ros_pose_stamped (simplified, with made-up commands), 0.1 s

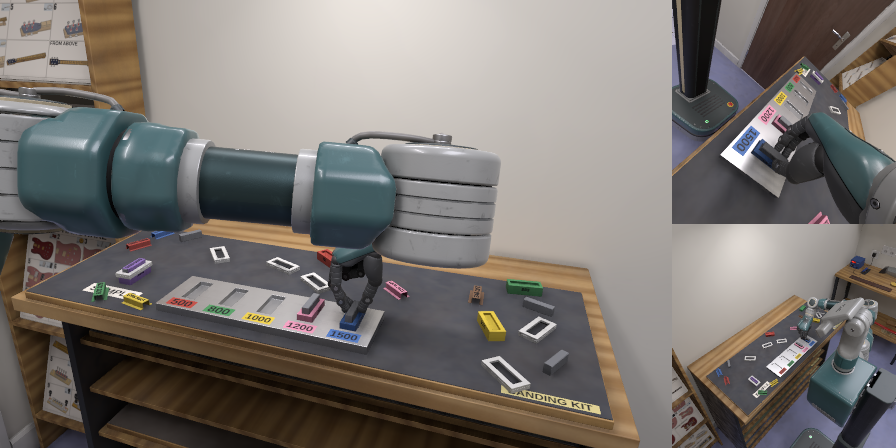R 431 -350 54, -1 3 -100, -11 99 3, 8, tips 16 33 125, 24 57 125, 6 55 126, -10 42 58, -22 41 52. Base. Camera -243 -544 456, 89 30 -36, 32 -95 1
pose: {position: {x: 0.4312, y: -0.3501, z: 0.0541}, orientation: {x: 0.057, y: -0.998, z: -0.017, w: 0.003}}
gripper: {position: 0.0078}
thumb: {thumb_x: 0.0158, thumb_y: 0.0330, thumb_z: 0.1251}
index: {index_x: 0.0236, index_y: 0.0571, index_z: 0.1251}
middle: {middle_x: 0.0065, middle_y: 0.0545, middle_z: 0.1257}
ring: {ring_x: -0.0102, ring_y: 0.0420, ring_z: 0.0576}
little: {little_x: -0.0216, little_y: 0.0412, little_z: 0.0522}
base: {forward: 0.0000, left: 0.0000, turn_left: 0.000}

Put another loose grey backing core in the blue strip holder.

pose: {position: {x: 0.4307, y: -0.3495, z: 0.0534}, orientation: {x: 0.057, y: -0.998, z: -0.018, w: 0.003}}
gripper: {position: 0.0000}
thumb: {thumb_x: 0.0148, thumb_y: 0.0400, thumb_z: 0.1231}
index: {index_x: 0.0230, index_y: 0.0549, index_z: 0.1242}
middle: {middle_x: 0.0065, middle_y: 0.0505, middle_z: 0.1236}
ring: {ring_x: -0.0105, ring_y: 0.0414, ring_z: 0.0574}
little: {little_x: -0.0210, little_y: 0.0404, little_z: 0.0530}
base: {forward: 0.0001, left: 0.0000, turn_left: 0.000}
